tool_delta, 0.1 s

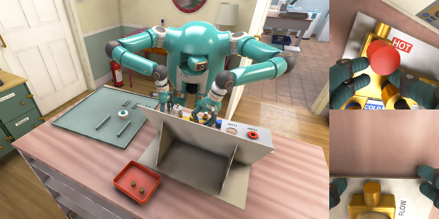R 23 589 741, 16 98 -7, 35 1 94, 87, tips 0 -54 145, 12 48 147, -12 51 146. L 170 542 621, -28 96 2, -96 -28 6, 20, tips 0 12 141, 12 -26 147, -12 -24 146. Base. Camera 1460, 1 60 80, 100 -1 0

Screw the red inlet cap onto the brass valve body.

R505501508499501501498t500503501i500502499m500499500 L489510501515501498494t500495498i500502500m500500500 B500500500
